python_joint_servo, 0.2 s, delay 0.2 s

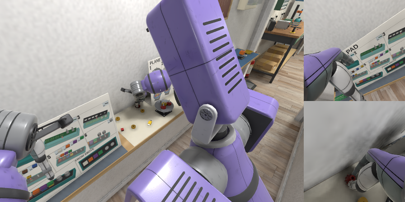R joints 118 39 -110 88 56 -83 124, 608 -259 905, 11 6 -99, 42 -91 0, 5, tips 15 33 124, 16 64 125, 6 44 69, -10 41 61. L joints 37 101 23 129 96 -81 43, 391 308 1173, 0 0 -100, -100 0 0, 96, tips 15 12 123, 21 -106 124, 4 -106 125, -13 -107 122. Torso joints 426. Base. Camera 33 302 1544, 50 -62 -61, -76 -65 3
right.servo_j([2.061, 0.681, -1.914, 1.536, 0.972, -1.456, 2.170])
right.gripper.move(0.005)
right.move_thumb(0.015, 0.033, 0.124)
right.move_index(0.016, 0.064, 0.125)
right.move_middle(0.006, 0.044, 0.069)
right.move_ring(-0.010, 0.041, 0.061)
left.servo_j([0.651, 1.768, 0.399, 2.248, 1.669, -1.410, 0.752])
left.gripper.move(0.096)
left.move_thumb(0.015, 0.012, 0.123)
left.move_index(0.021, -0.106, 0.124)
left.move_middle(0.004, -0.106, 0.125)
left.move_ring(-0.013, -0.107, 0.122)
torso.move(0.426)
base.move(0.000, 0.000, 0.000)

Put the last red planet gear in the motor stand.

right.servo_j([2.069, 0.684, -1.909, 1.542, 0.978, -1.464, 2.164])
right.gripper.move(0.000)
right.move_thumb(0.015, 0.038, 0.123)
right.move_index(0.016, 0.059, 0.124)
right.move_middle(0.006, 0.044, 0.066)
right.move_ring(-0.010, 0.042, 0.058)
